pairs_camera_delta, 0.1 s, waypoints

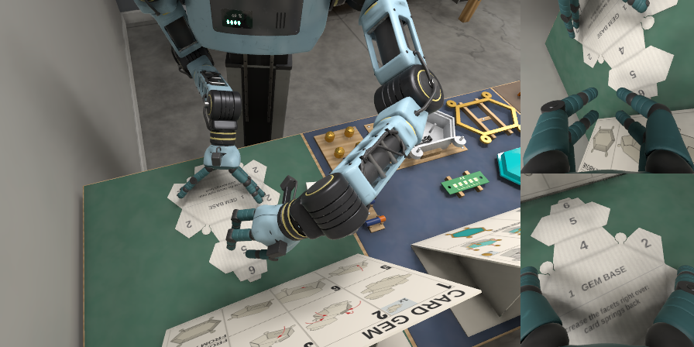R -94 63 736, -5 97 22, -100 -6 2, 112, tips 19 -91 115, 19 92 115, -19 96 112, -19 -96 111. L -30 123 568, -58 37 73, 79 46 40, 24, tips 19 20 131, 19 -20 131, -19 -20 131, -19 20 131. Base. Camera 654, 2 -57 -82

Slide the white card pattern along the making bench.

R: position x=-4 y=-17 z=+12 rotation rx=-0.2 ry=+7.1 rz=+10.4 thumb thumb_x=+0 thumb_y=+0 thumb_z=+0 index index_x=+0 index_y=+0 index_z=+0 middle middle_x=+0 middle_y=+0 middle_z=+0 | L: position x=+0 y=+0 z=+0 rotation rx=+0.2 ry=-0.5 rz=-0.3 grip=+1 thumb thumb_x=+0 thumb_y=+0 thumb_z=+0 index index_x=+0 index_y=+0 index_z=+0 middle middle_x=+0 middle_y=+0 middle_z=+0 ring ring_x=+0 ring_y=+0 ring_z=+0 | base forward=+0 left=+0 turn_left=+0.0
